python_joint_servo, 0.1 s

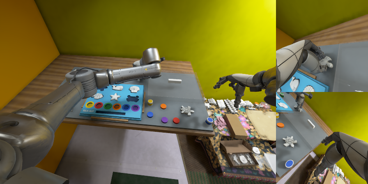R joints 59 77 -66 122 61 -49 40, 618 -270 138, 2 1 -100, 88 48 3, 104, tips 9 -10 133, 26 112 135, 6 113 135, -11 43 71. L joints 62 29 -64 77 31 -97 103, 765 179 47, 2 2 -100, -67 -74 -3, 24, tips 15 -28 134, 26 -68 135, 7 -69 135, -11 -44 66. Torso joints 670. Base. Head 15 46. Camera 116 19 573, 68 19 -71, 26 -96 0
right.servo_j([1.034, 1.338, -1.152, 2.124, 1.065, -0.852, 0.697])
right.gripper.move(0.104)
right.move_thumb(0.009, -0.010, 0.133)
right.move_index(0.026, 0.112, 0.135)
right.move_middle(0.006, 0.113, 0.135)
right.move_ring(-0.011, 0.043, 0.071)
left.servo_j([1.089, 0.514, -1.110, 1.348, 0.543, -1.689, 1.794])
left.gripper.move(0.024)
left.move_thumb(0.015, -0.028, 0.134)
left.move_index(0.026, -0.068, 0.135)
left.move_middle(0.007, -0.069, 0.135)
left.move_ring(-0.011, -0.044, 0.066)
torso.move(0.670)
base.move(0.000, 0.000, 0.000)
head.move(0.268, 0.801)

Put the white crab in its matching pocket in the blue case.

right.servo_j([1.032, 1.337, -1.152, 2.123, 1.063, -0.852, 0.697])
right.move_middle(0.007, 0.113, 0.135)
left.servo_j([1.058, 0.629, -1.126, 1.531, 0.551, -1.570, 1.635])
left.gripper.move(0.009)
left.move_thumb(0.015, -0.038, 0.132)
left.move_index(0.025, -0.064, 0.134)
left.move_middle(0.007, -0.065, 0.134)
left.move_ring(-0.011, -0.045, 0.063)
